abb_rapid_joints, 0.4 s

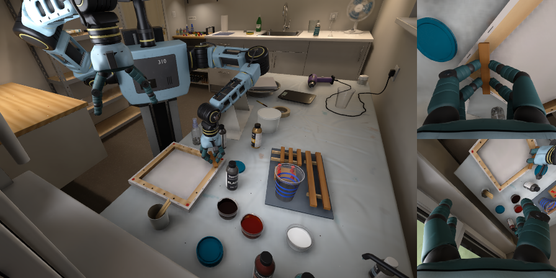R joints 137 18 -120 66 134 -98 -50, 511 -122 408, 0 0 -100, 0 100 0, 112, tips 19 -66 131, 19 66 131, -19 66 131, -19 -66 131. L joints 95 40 -118 113 84 -68 155, 395 138 40, -3 2 -100, -16 -99 -2, 8, tips 18 9 129, 19 -15 131, -19 -13 131, -19 11 130. Torso joints 646. Base. Camera 1018 -87 602, -78 27 -57, 36 93 -6
T_ROB_R: MoveAbsJ [136.6,17.9,-120.2,66.5,134.5,-97.8,-50.4], vmax, fine, tool0;
T_ROB_R: g_MoveTo 111.7;
T_ROB_R: Set_thumb [18.6,-65.9,131.2];
T_ROB_R: Set_index [18.6,65.7,131.2];
T_ROB_R: Set_middle [-18.6,65.7,131.2];
T_ROB_R: Set_ring [-18.6,-65.7,131.2];
T_ROB_L: MoveAbsJ [94.6,39.5,-117.7,113.4,84.3,-67.5,155.0], vmax, fine, tool0;
T_ROB_L: g_MoveTo 8.3;
T_ROB_L: Set_thumb [18.4,9.4,128.9];
T_ROB_L: Set_index [18.6,-15.1,130.7];
T_ROB_L: Set_middle [-18.6,-13.4,130.7];
T_ROB_L: Set_ring [-18.6,11.3,129.9];
Set_torso [645.9];
Set_base [0.0,0.0,0.0];

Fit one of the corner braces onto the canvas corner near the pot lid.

T_ROB_L: MoveAbsJ [93.4,39.3,-117.7,111.8,85.3,-67.1,153.5], vmax, fine, tool0;
T_ROB_L: g_MoveTo 0.0;
T_ROB_L: Set_thumb [18.4,-23.5,104.1];
T_ROB_L: Set_index [18.6,34.0,84.7];
T_ROB_L: Set_middle [-18.6,35.7,83.6];
T_ROB_L: Set_ring [-18.6,-35.5,85.0];
